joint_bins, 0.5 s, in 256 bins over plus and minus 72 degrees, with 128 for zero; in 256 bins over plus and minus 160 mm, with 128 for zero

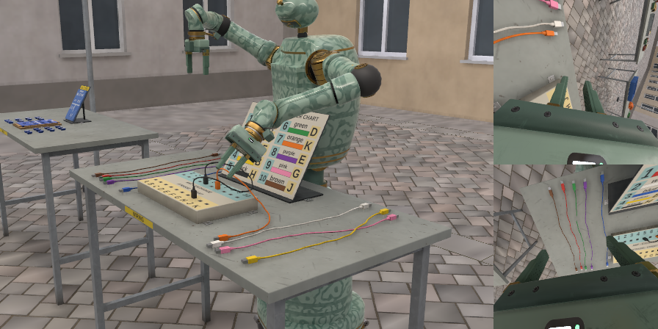R joints 132 42 -104 105 157 -115 79, 417 -187 1234, 0 0 -100, -35 94 0, 110. L joints 72 89 -87 111 48 -50 -30, 490 524 1012, 70 24 -68, 72 -15 68, 30. Torso joints 381. Base. Camera 850 1951 1395, -28 -93 -24, -96 29 -1

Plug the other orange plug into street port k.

128 128 128 128 128 128 128 255 119 121 122 95 101 165 65 69 128 128 128 128
